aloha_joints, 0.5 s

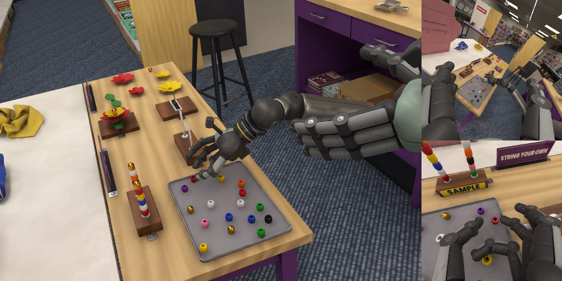R joints 25 19 -11 92 -31 -52 127, 751 -210 46, 80 15 -58, 21 -98 3, 30, tips 0 -25 145, 23 49 147, 0 23 147, -23 -22 98. L joints 31 61 18 144 -62 1 -136, 475 173 433, 70 -70 -15, -60 -69 41, 126, tips 0 76 145, 23 -74 147, 0 -74 147, -23 -74 147. Torso joints 712. Base. Camera 571 630 668, 14 -84 -53, -99 -8 -12
[0.537, 1.072, 0.316, 2.517, -1.086, 0.013, -2.368, 1.00, 0.000, 0.076, 0.145, 0.023, -0.074, 0.147, 0.000, -0.074, 0.147, -0.023, -0.074, 0.147, 0.431, 0.329, -0.197, 1.610, -0.538, -0.905, 2.212, 0.24, 0.000, -0.025, 0.145, 0.023, 0.049, 0.147, 0.000, 0.023, 0.147, -0.023, -0.022, 0.098, 0.712, 0.000, 0.000, 0.000]

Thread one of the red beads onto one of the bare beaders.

[0.537, 1.071, 0.314, 2.515, -1.085, 0.013, -2.369, 1.00, 0.000, 0.076, 0.145, 0.023, -0.074, 0.147, 0.000, -0.074, 0.147, -0.023, -0.074, 0.147, 0.442, 0.328, -0.211, 1.575, -0.510, -0.881, 2.193, 0.23, 0.000, -0.025, 0.145, 0.023, 0.049, 0.147, 0.000, 0.023, 0.147, -0.023, -0.022, 0.098, 0.712, 0.000, 0.000, 0.000]
